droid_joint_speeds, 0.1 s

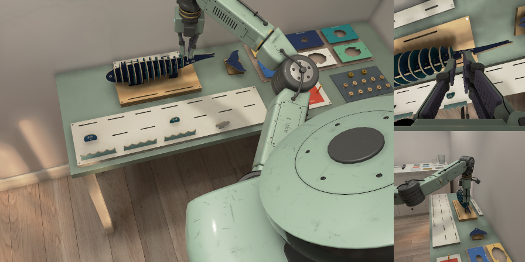R joints 43 104 -80 76 101 -103 -127, 810 -34 135, 0 -1 -100, -29 -96 1, 12. Torso joints 555. Base. Camera 48 266 971, 47 -24 -85, -31 -94 9

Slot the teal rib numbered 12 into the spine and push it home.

[0.03, 0.01, -0.15, 0.06, 0.05, 0.15, 0.01, 0.90, 0.001, 0.000, 0.000, 0.00]
